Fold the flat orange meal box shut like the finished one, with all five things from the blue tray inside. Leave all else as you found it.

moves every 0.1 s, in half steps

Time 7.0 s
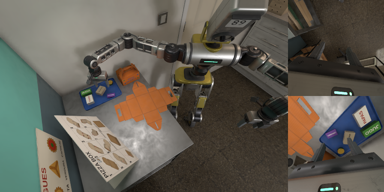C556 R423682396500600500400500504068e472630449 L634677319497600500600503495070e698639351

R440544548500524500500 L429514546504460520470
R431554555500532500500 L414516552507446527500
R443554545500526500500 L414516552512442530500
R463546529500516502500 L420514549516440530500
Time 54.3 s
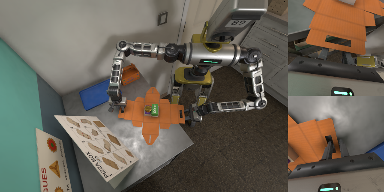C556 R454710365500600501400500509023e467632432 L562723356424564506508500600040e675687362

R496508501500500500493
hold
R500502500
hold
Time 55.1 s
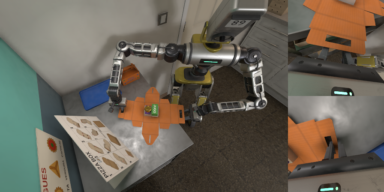C556 R454711365500600501400500509013e467632431 L562723356424564506508500600040e675687362

R500500500500500500495
hold
R500498500500500500495 L500496500
R506482499499500494500 L498478500500500502500
R510462498498500490500 L494456501501500504500e499486486
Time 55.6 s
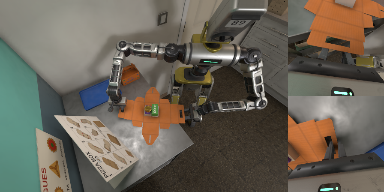C556 R455708365503600500400503508013e467632432 L561720356423564506508500600040e675687362

R518448499499500486500e500500512 L484438501501500504500
R526440497499500482500e502502512 L476428502501500504540
R534438498498500480500e502502512 L466424502501500506500
R540438497498502480500 L456424504499500506500
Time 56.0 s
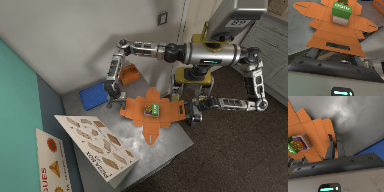C556 R461695364516599499402516508009e467632434 L555704356421561507508500600080e671684357

R544442496499502482500 L452430505499500506500
R548448495497500486497 L452442505501500506500
R548458495499500492500 L456456502501500506500
R542466496500502498497 L462464503
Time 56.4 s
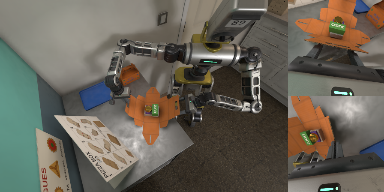C556 R471684363524597498403524508002e468632436 L545692357418557507508500600080e660682352

R532476498 L470474501501500504500
R524486498 L478484502
R516494497
R506500499 L498498498
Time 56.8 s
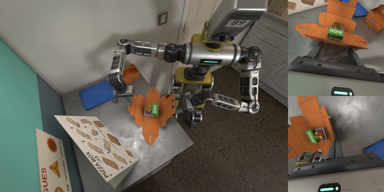C556 R475681363524597498403524509001e468631436 L541689358418556507508500600080e655682351

hold
hold
R500500500
hold
hold
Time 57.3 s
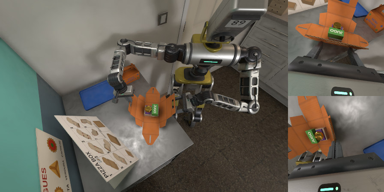C556 R475681363524597498403524509001e468631436 L541689357418556507508500600080e655682351

R500500500
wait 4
R500500500500500500517
hold
hold
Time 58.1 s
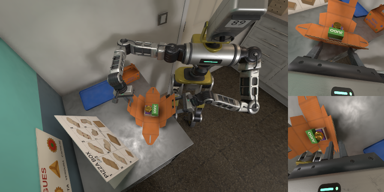C556 R475681363524597498403524508018e468631436 L541689357418556507508500600080e655682351

hold
hold
R502510500
R506524499500500502516
R514530499
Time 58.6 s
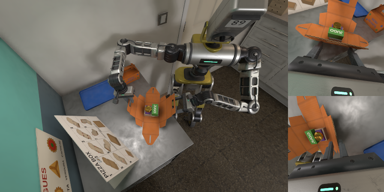C556 R476683363523597498403523509029e468631436 L541689357418556507508500600080e655682351

R524526498500500498540
R542510496499500492540 L494498501498500502500
R566488496499500486540 L484494503499500504500
R582470493499500482536 L472490503501500504500
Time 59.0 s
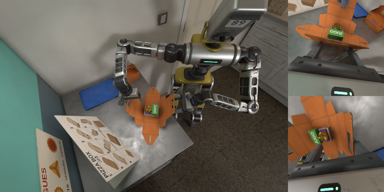C556 R485685362529596498405529508103e467631435 L540688358417555507508500600080e654682351

R584462493498500476500 L460484503501500506500
R580462493499500472500 L448484504501500506500
R572468495499500472500 L440490505501500508500
R560478495498500478500 L442496505499500508500
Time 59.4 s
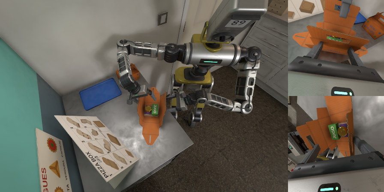C556 R503677361546589497412546508110e467631434 L529686358414551508509500600080e644682351

R548486495497500484500 L452502505500500510500
R532494498499500496500 L468504502
R518504499500500512500 L482502501
R508520499504500532500
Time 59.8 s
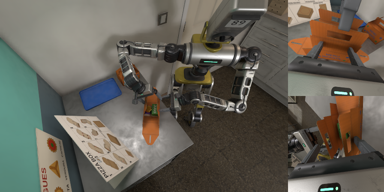C556 R511676360548588496413548508110e467632432 L521686359412547508509500600080e638683353

R504534501505500552500 L498500500
R498540500505500560500
R488538500505500558500
R486524499501500540500
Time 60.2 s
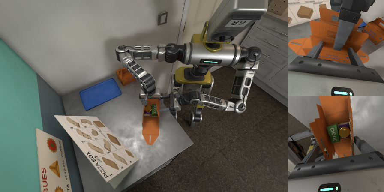C556 R510684360508600500401508509110e466634420 L521686359412547507509500600080e638683353

R494510499501500516500
R498502500501500504500
hold
R502500500500500498460
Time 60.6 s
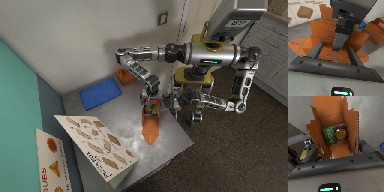C556 R509685360499600500400499509110e466635417 L521686359412547508509500600080e638683353

R502500500500500498460 L520500498
R500502500500500500460 L550496497
R500506502500500500490 L566494494
R500508502500500500490 L568496494
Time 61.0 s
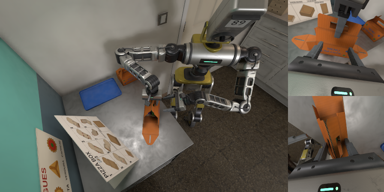C556 R509685360500600500400500509058e466634418 L530685358412547507508500600080e646683352

R500510500500500500490 L548500497
R500506500502500500490 L520500498
R498504500502500500490
R498504500500500500490
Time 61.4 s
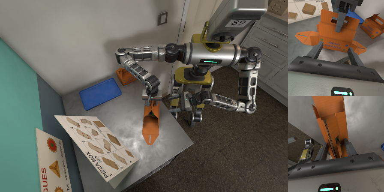C556 R509686360500600501400500509043e466635417 L536685358412547507509500600080e653684353

R500502500500500500490
R500502500500500500490
R500502500500500500490
R498504500500500500490
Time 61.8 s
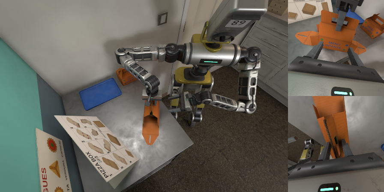C556 R509686360500600500400500509035e466635417 L536685358412547508509500600080e652684352

R498504500500500500490
R500504500500500500490
R500504500500500500490
R500502500500500500494
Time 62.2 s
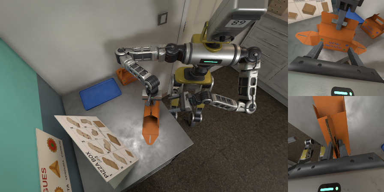C556 R509686360500600500400500509019e466635418 L536685358412547508509500600080e652684352

hold
R498502500500500500495 L500500500500500500510
R498508500 L514506497
R500518500502500500497 L533514494500504498520
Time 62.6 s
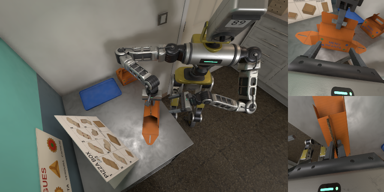C556 R509686360500600500400500509011e466635418 L537685358412547507509500600090e654684353

R500528500 L545518492500508498500
R500536500500500500497 L549518491500508498510
R498536500 L549520491501508496500
R500528500 L545518492501508496500
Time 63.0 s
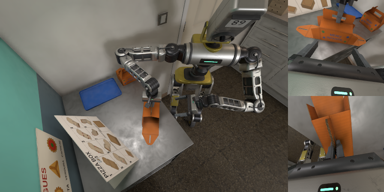C556 R509692360500600500400500509005e466635418 L548690356414549513514500599110e665682353

R500516502502500500504 L525510493
hold
hold
R500500500500500500500 L500500500
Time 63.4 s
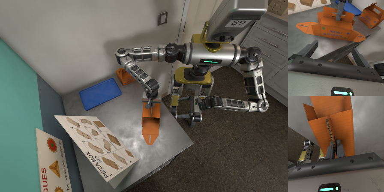C556 R509693360500600500400500509009e466635418 L552691355415550514516500599110e668681353

hold
hold
hold
hold
R498508500500500500497 L502502500
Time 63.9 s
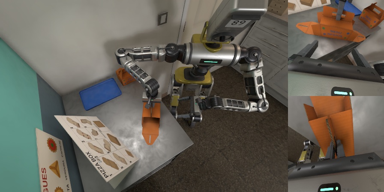C556 R509693360500600500400500509009e466635418 L552691355415550514516500599110e668681353

R498512500 L506504499500502500500
L506504499
hold
hold
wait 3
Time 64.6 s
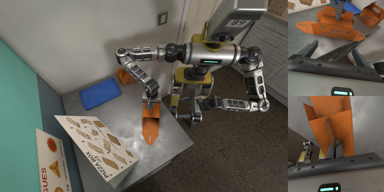C556 R509694360500600500400500509004e466635418 L553691355415550515517500599110e669681353

hold
hold
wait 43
R500484502500498500500 L502504500
R500464502500492500500 L502508498
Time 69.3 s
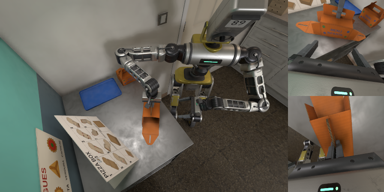C556 R509691360500600500400500508004e466635418 L553692355415550515517500599110e670681353

R500458500500478500500 L504510499500502500500
R500460500500460500500 L506510499
R500472500500434500500 L508512497500504500500
R500486500500414500500 L508512497
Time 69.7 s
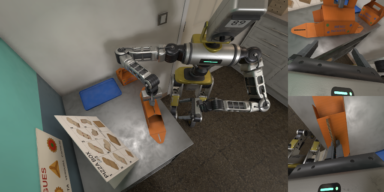C556 R509684360500600500405500469004e466634418 L554694354415550517519500598110e671681354

R500494498500400500500 L508512499500504500500
R500496500500394500500 L508514499500504500500
R500498500500396500500 L506512497
R500500500500402500500 L506510499500502500500
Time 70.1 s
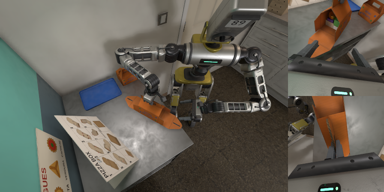C556 R509684360500600500455500411004e466635418 L556697354415550519521500598110e672681354

R500508500500422500500 L504508499
R500520500500446500500 L504506499
R500532500500468500500
R500540500500484500500
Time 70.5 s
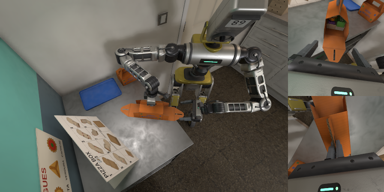C556 R509689360500600500490500400004e466635418 L556698354415550519522500598110e673681355

R500538502
R500530502
R500518500
hold
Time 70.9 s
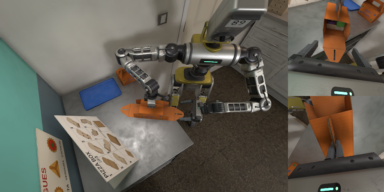C556 R509694360500600500491500400004e466636418 L556698354415550519522500598110e673681355

hold
hold
L479516494500518500500
L455528490500532500500
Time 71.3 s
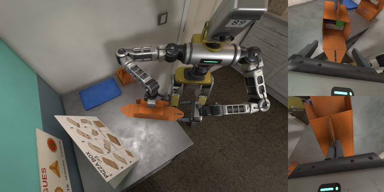C556 R509694360500600500491500400004e466636418 L553700353418550527531500595110e671681354

L448526493500528500500
L447522502500518500500
L447516508498510500500
L448512516498500500500
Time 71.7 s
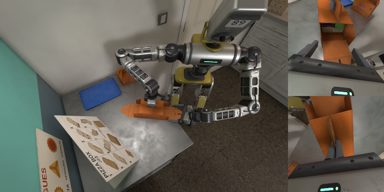C556 R509694360500600500491500400004e466636418 L541705354421550537542500591110e656682351

L462508527500480498500
L478504535500462498500
L482500522500456500500
R500502502500500500500 L477498506500458502490
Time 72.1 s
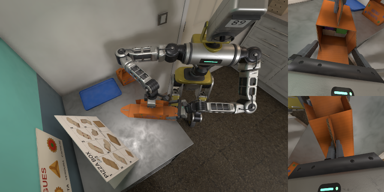C556 R509694360500600500491500400004e466636418 L536706359415551514516500599110e654685354

L479498496500474502500
L486498492500490502460
L492498491500498500460
L497500496500500500490
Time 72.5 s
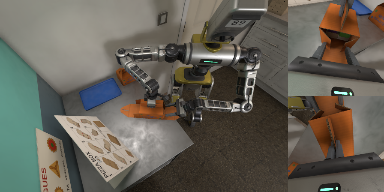C556 R509694360500600500492500400004e466636418 L533705358414550507508500600061e652688357

L500500500500500500483
hold
L498500500
L496500499
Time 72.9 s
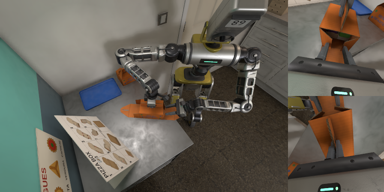C556 R509694360500600500492500400004e466636418 L533705358414550507508500600044e652688357

L482500501
L466498502
L458500504
L462500503500500500536
